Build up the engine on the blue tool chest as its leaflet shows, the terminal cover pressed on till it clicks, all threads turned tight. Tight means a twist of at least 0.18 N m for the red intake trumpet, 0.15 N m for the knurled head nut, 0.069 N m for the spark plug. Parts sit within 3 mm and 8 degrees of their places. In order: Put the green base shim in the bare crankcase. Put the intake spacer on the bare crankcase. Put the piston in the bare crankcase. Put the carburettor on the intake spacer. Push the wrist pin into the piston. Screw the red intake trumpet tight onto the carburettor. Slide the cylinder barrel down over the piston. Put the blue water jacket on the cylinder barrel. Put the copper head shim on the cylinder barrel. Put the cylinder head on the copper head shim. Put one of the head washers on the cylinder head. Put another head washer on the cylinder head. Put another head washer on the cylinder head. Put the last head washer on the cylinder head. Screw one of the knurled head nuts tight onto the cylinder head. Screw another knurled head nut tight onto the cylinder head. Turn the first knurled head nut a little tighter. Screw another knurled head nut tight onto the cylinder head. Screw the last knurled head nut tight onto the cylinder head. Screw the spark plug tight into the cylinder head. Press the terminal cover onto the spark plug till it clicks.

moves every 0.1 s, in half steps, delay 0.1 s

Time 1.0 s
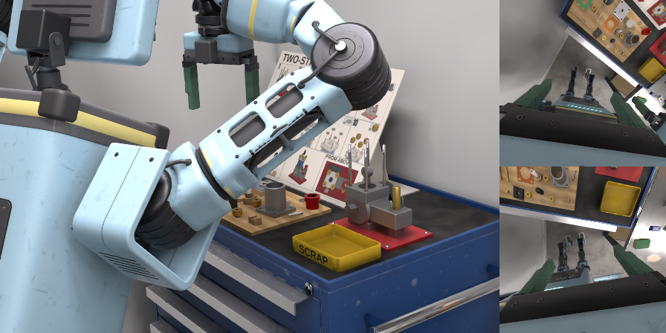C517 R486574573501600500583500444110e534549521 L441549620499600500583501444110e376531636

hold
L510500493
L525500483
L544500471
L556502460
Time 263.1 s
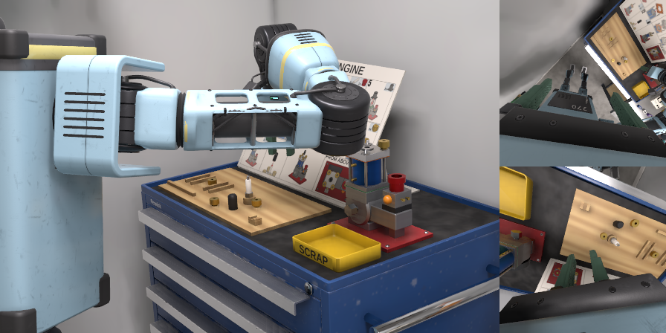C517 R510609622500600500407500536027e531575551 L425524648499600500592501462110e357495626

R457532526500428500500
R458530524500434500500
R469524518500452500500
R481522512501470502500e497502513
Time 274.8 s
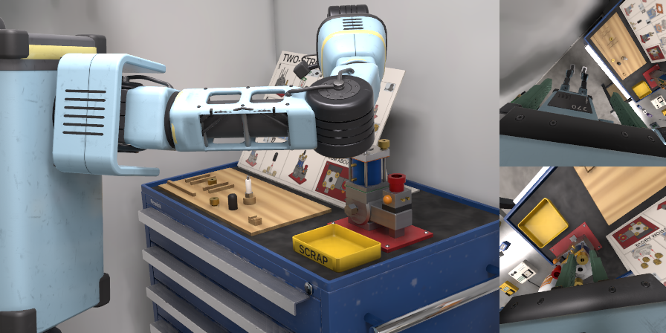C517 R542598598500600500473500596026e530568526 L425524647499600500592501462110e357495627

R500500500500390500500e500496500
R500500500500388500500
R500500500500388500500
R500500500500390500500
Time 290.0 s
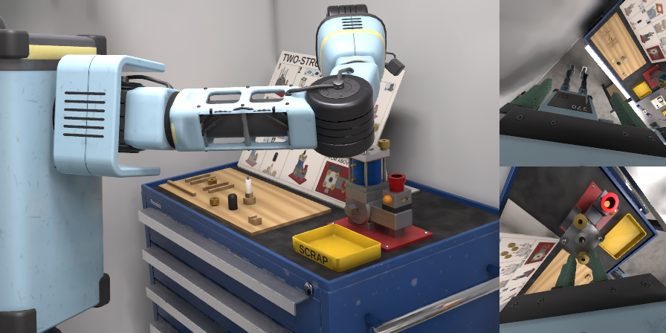C517 R542598598500600500506500400026e530567526 L425524648499600500592501462110e357495627

R500500500500390500500
R500500500500396500500
R500500500500436500500
R500500500500478500500
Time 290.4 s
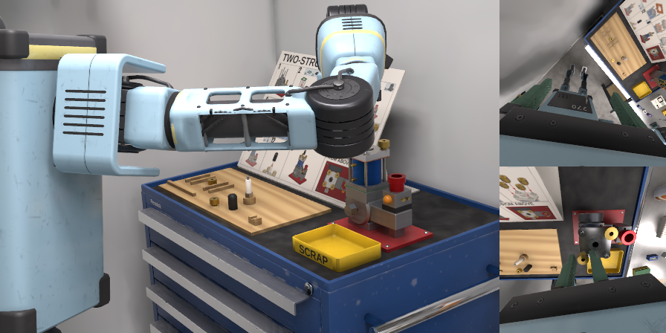C517 R542598598500600500577500436026e530568526 L425524648499600500592501462110e357495627

hold
hold
R500500500500500500483
hold
hold
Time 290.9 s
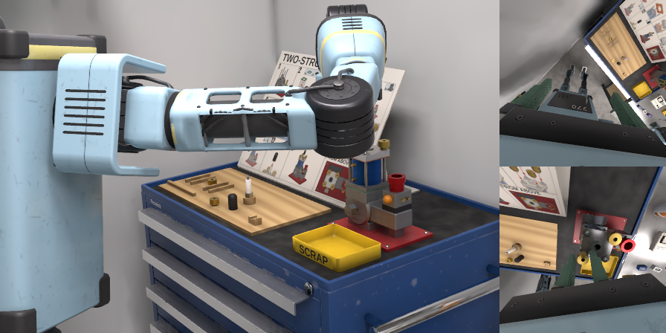C517 R542598598500600500583500444025e530568526 L425524648499600500592501462110e357495627

hold
R500500500500526500500
R500500500500570500500
R500500500500600500500
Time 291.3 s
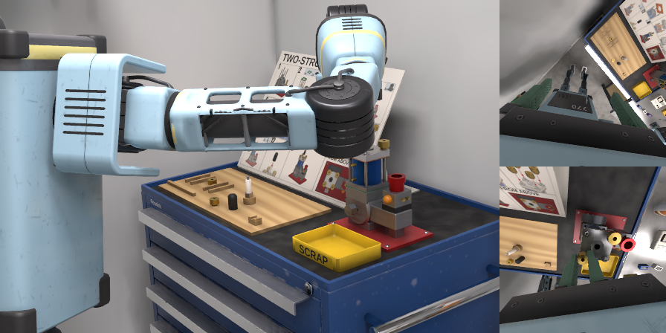C517 R542598598500600500578500438018e530568526 L426524648499600500592501462110e357495627

R500500500500610500500e500494500
R500500500500610500500
R500500500500610500500
R498500501500612500500
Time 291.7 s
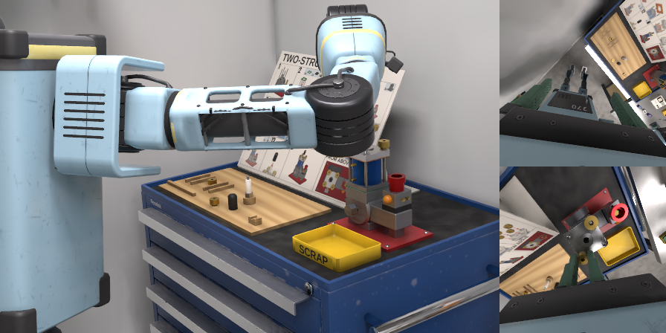C517 R542598598500600500512500401018e530567525 L426524647499600500592501462110e356495626

R499500503500610500500
R499500503500610500500
R499500503500612500500
R501500502500612500500
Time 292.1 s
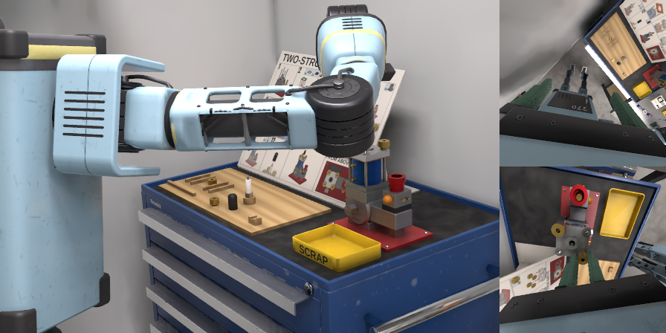C517 R542598597500600500434500425018e530567526 L426524647499600500592501462110e357495626

R501500502500610500500
R501500502500610500500
R501500502500612500500
R501500502500610500500
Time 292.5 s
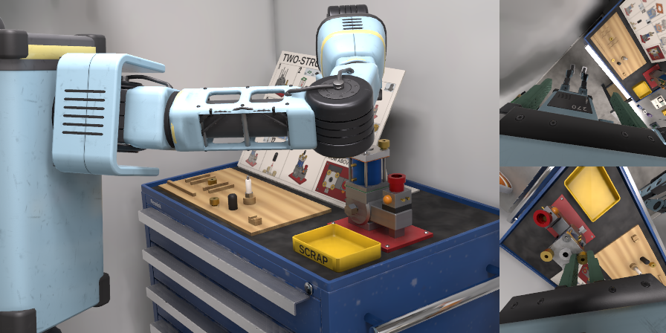C517 R542598597500600500400500499018e530567526 L425524647499600500592501462110e357495626

R501500502499610498500
R501500502499612498500
R501500502500612500500
R501500502500612500500e500496500
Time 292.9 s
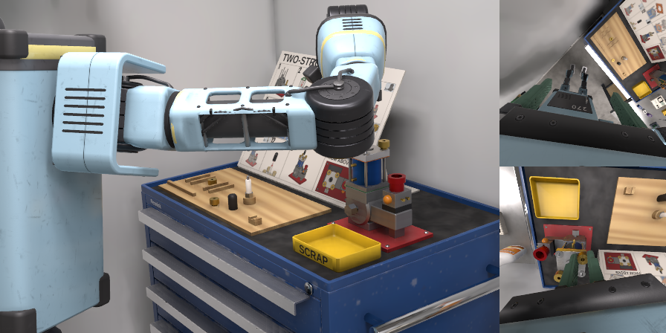C517 R542598598500600500432500573018e530568526 L425524647499600500592501462110e357495626

R501500502499612498500
R501500502499610498500
R501500502500610500500
R501500502500612500500
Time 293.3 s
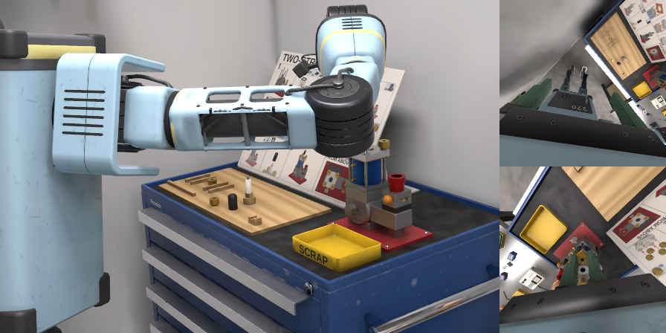C517 R542598598500600500509500600018e530567526 L425524647499600500592501462110e357495626

R501500502500610500500
R501500502500610500500
R501500502500610500500
R501500502500586500500
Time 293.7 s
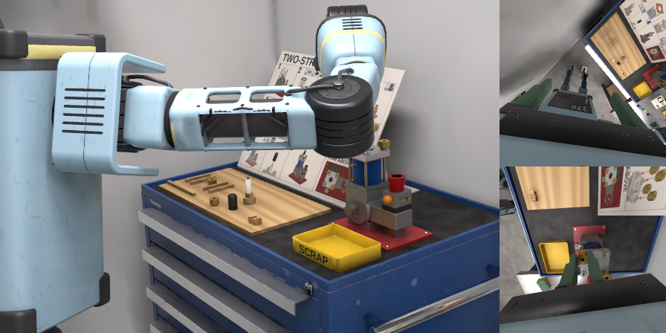C517 R542598598500600500579500561018e530567526 L425524647499600500592501462110e357495626

R501500502500542500500
hold
hold
R501500502500500500500
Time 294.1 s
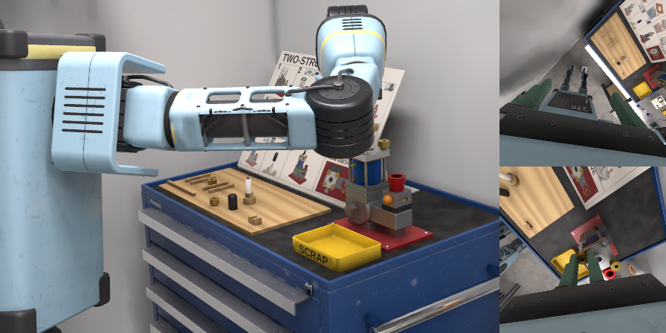C517 R542598598500600500597500525018e530568526 L425524647499600500592501462110e357495626

hold
hold
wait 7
R501500502500498500510
R501500502500498500508
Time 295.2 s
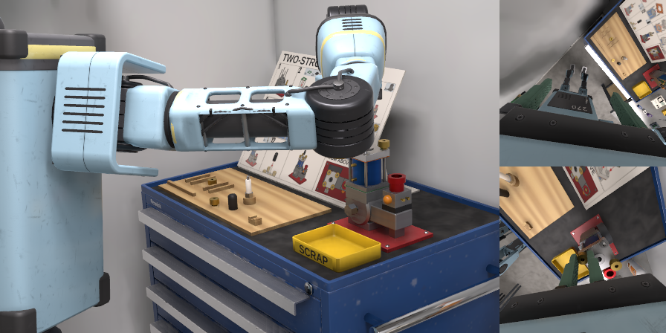C517 R542598598500600500597500525018e530568526 L425524647499600500592501462110e357495626

hold
hold
R499500498500492500500
R499500498500454500500
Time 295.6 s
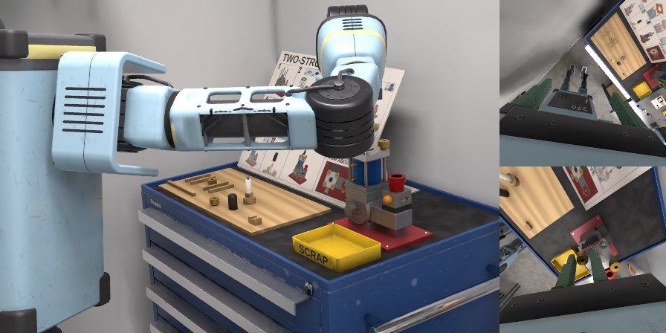C517 R542599598500600500597500525026e530568526 L425524648499600500592501462110e357495626

R500500500500412500500
R500500500500392500500e500494496
R500502500500390500500
R502500499500390500500
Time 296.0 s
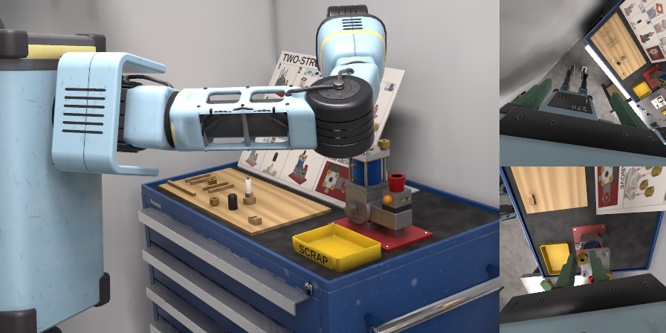C517 R542599598500600500570500572026e530567526 L426524648499600500592501462110e357495626

R500500500500388500500
R500500500500388500500
R500500500500390500500
R500500500500390500500
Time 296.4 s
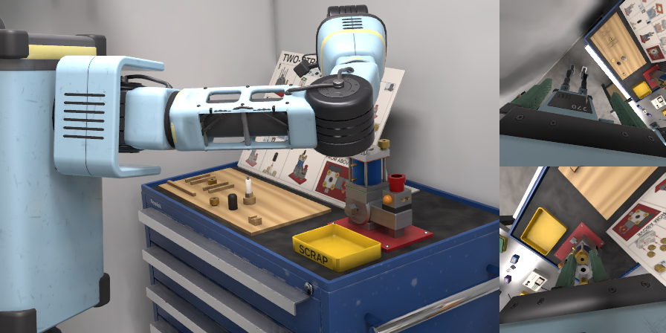C517 R542599598500600500493500600026e530567526 L425524647499600500592501462110e357495626

R500500500500388500500
R500500500500390500500
R500500500501390502500
R500500500501390502500
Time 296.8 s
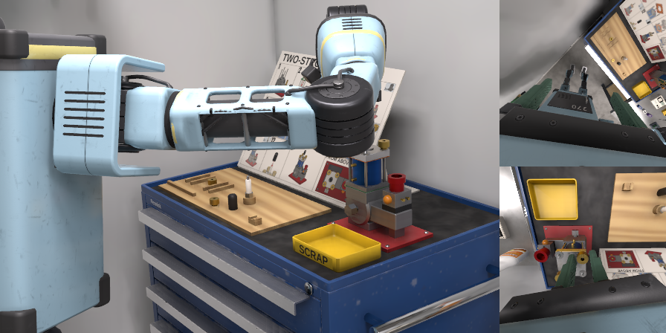C517 R542599598500600499422501562026e530567526 L425524648499600500592501462110e357495626

R500500500502388499500
R500500500502388499500
R500500500500388500500
R500500500500390500500
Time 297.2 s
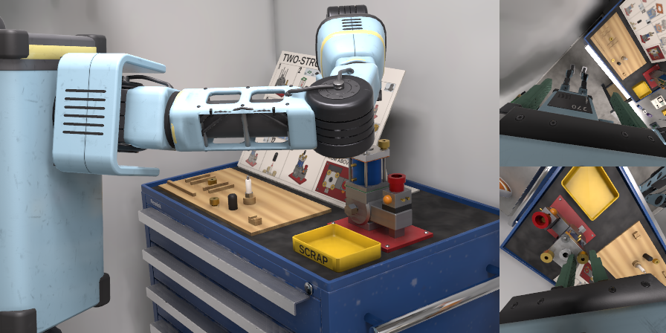C517 R542599598500600500401500483026e530567526 L425524648499600500592501462110e357495627

R500500500500390500500
R500500500500390500500e500494500
R500500500500388500500
R500498500500390500500
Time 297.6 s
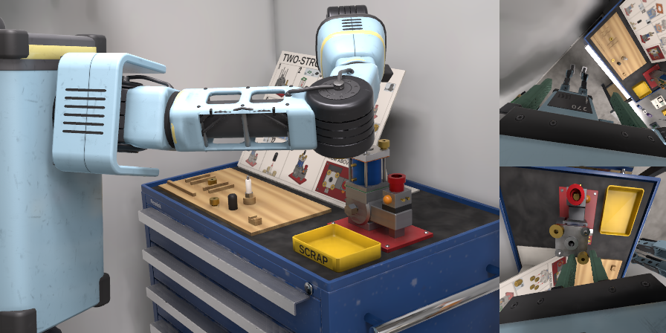C517 R542599598500600500446500416026e530567526 L425524648499600500592501462110e357495626

R500502500500388500500
R501500502500388500500
R500500500500390500500
R500500500500390500500
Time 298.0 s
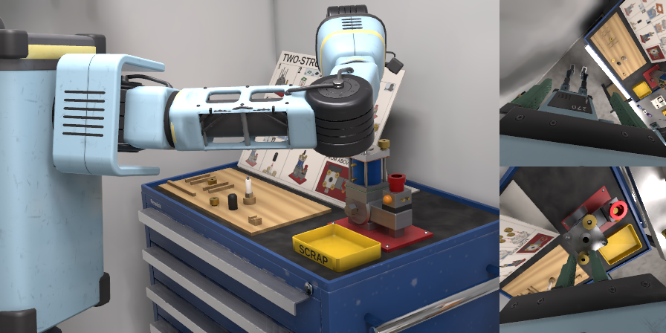C517 R542598598500600500527500404026e530567526 L426524648499600500592501462110e357495626

R500500500500396500500
R500500500500436500500
R500500500500478500500
hold
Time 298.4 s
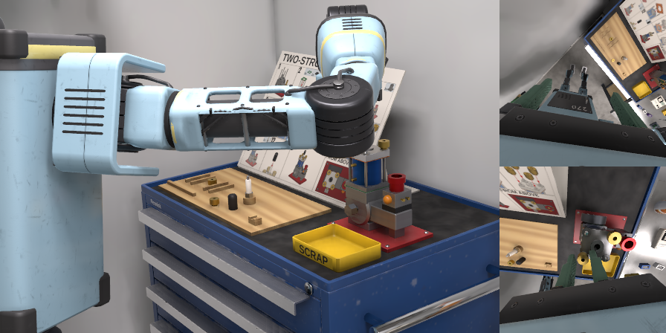C517 R542598598500600500582500442026e530567526 L425524648499600500592501462110e357495626

hold
R500500500500500500483
hold
hold
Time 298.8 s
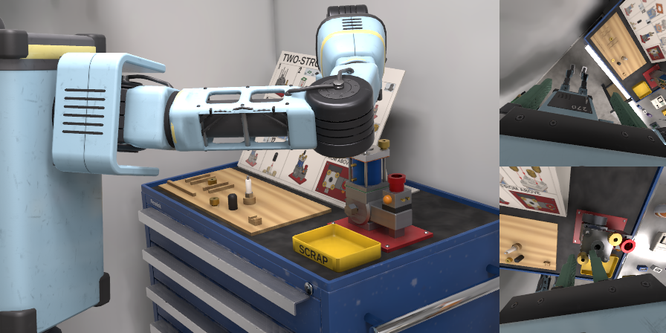C517 R542598598500600500583500444024e530567526 L425524648499600500592501462110e357495626

hold
R500500500500508500500
R500500500500544500500
R500500500500584500500
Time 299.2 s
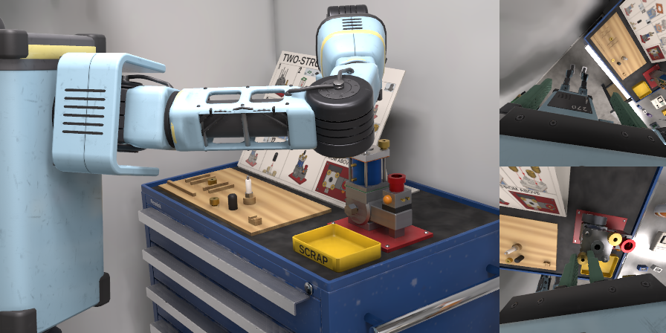C517 R542598598500600500582500442018e530567526 L425524648499600500592501462110e357495626

R500500500498602501500
R500502500498604501500
R500502500500604500500
R498502501500604500500
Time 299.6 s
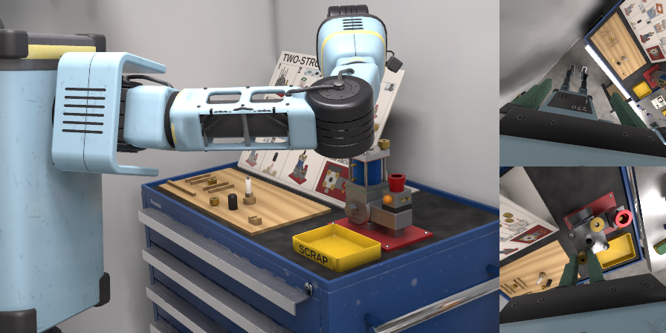C517 R542598598500600500526500403018e530568526 L425524647499600500592501462110e357495626

R500502500500606500500
R499502503500604500500e500494496
R499502503500604500500
R499502503500604500500
